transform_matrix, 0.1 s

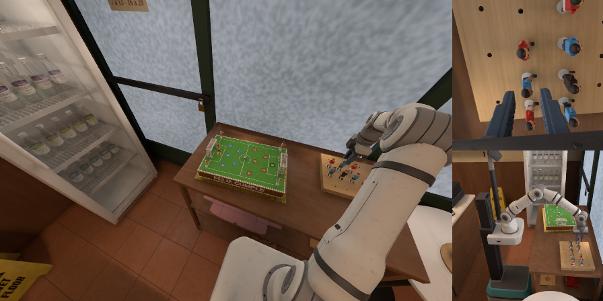R 672 -188 107, 0 0 -100, -100 -3 0, 28. Base. Camera -2 181 679, 64 26 -72, 38 -92 0
matrix: 0.028 -1.000 -0.003 0.672 -1.000 -0.028 -0.002 -0.188 0.002 0.003 -1.000 0.107; gripper: 0.028
base: 0.000 0.000 0.000

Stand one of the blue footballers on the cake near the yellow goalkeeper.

matrix: 0.028 -1.000 -0.003 0.672 -1.000 -0.028 -0.002 -0.189 0.002 0.003 -1.000 0.097
